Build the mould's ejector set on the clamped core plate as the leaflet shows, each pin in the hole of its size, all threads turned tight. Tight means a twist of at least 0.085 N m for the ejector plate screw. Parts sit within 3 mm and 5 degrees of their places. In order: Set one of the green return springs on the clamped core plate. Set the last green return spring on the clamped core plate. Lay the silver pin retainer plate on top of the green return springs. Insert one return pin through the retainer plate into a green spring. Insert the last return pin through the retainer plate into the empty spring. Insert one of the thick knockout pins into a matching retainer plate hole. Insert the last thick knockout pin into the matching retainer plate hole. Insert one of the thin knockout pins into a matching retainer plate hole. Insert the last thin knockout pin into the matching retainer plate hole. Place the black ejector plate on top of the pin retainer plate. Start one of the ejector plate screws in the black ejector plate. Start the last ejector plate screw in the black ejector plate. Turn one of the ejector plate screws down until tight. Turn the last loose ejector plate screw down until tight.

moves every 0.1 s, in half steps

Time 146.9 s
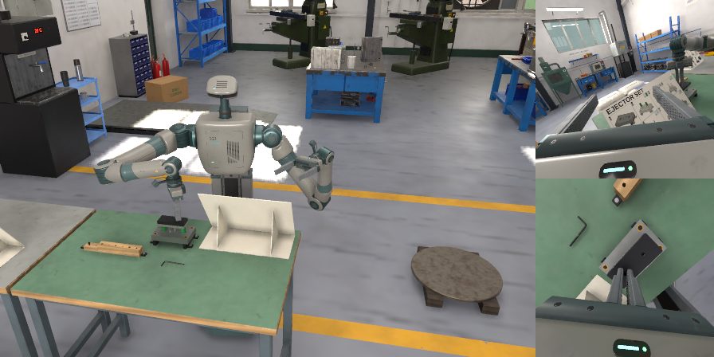C526 R395761672500600500467500594009e314710694 L519708676428507431432513572128e568781755

R499498502500534500510
R499498502500518500508
hold
hold
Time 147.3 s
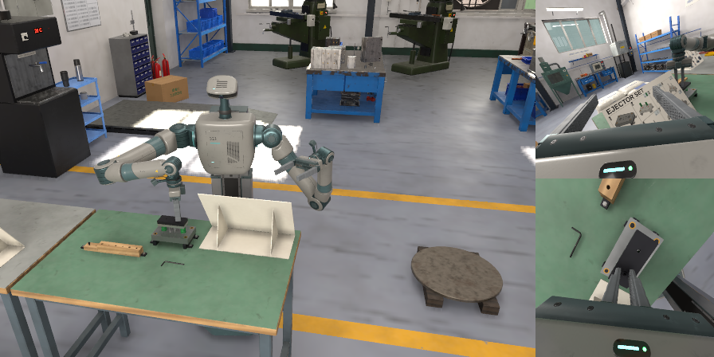C526 R395761672500600500481500598019e314710694 L519708676428507431432513572128e568781755

hold
hold
hold
hold
R496488503
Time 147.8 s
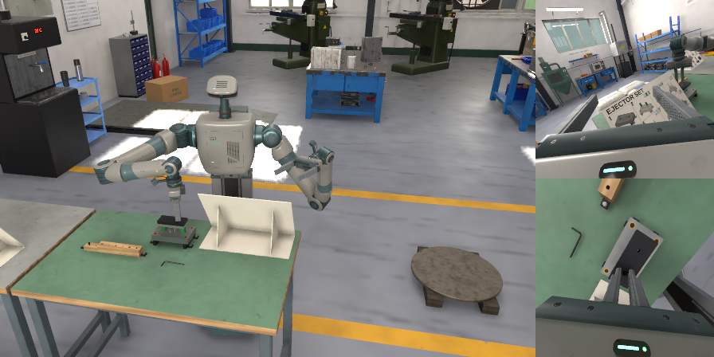C526 R395761672500600500481500598017e314710694 L519708676428507431432513572128e568781755

R492480503500496500500
R478476500500488500500
R457480496500478500500
R426488492500466500500
